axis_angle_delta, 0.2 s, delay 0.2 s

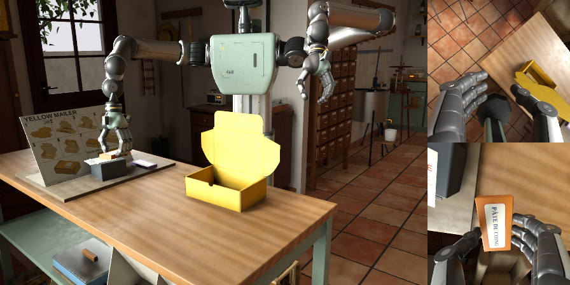R 638 -367 164, 17 3 -99, 7 100 5, 50, tips 0 -38 145, 23 31 146, 0 29 147, -23 28 147. L 482 328 355, 41 -1 -91, 31 -94 15, 40, tips 0 30 145, 23 -28 147, 0 -28 146, -23 -28 146. Base. Camera 1715 358 510, -92 -29 -25, -30 95 -3

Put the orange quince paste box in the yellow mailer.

right position: -0.5 5.6 0.1; rotation: -0.06 -0.04 1.00 10.0; gripper: 3.5; thumb: 0.0 1.6 -0.3; index: 0.0 -0.1 0.0; middle: 0.0 -1.2 -0.3; ring: 0.0 -1.3 -0.3
left position: 0.0 0.0 0.0; thumb: 0.0 0.0 0.0; index: 0.0 0.0 0.0; middle: 0.0 0.0 0.0; ring: 0.0 0.0 0.0
base: 0.0 0.0 0.0
